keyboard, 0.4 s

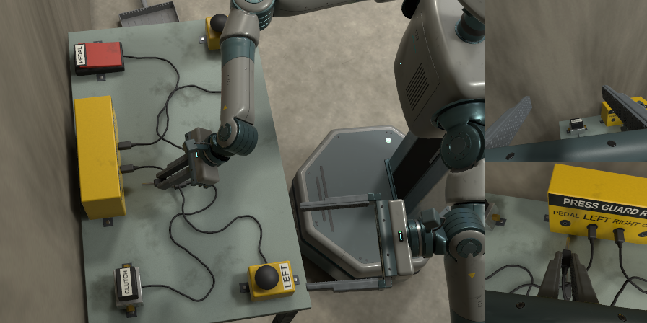R -93 1458 597, -64 76 -10, -15 0 99, 16. L 187 1074 324, -98 19 -4, -6 -8 100, 128. Base. Camera 1539, 6 91 41, 100 -7 0

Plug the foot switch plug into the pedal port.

R> a16 f13 s6 x8
